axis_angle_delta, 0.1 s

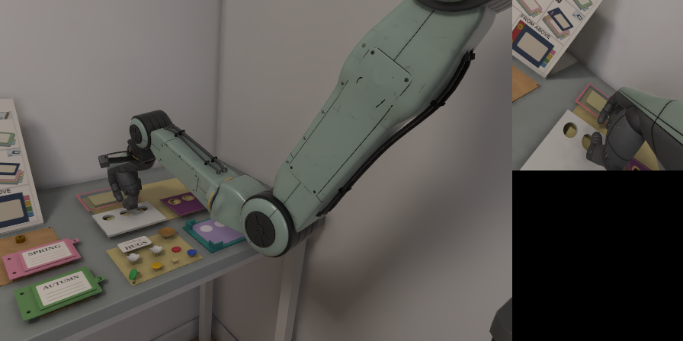R 713 144 24, 3 0 -100, 100 6 3, 9, tips 22 36 128, 24 77 130, 8 52 90, -13 49 80. Base. Camera -110 393 461, 72 -58 -37, -60 -80 8

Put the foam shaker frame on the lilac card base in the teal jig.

position: -0.1 0.2 -0.3; rotation: 0.70 0.04 -0.71 0.7; thumb: 0.0 0.0 0.0; index: 0.0 0.0 0.0; middle: 0.0 0.0 0.0; ring: 0.0 0.0 0.1
base: 0.0 0.0 0.0
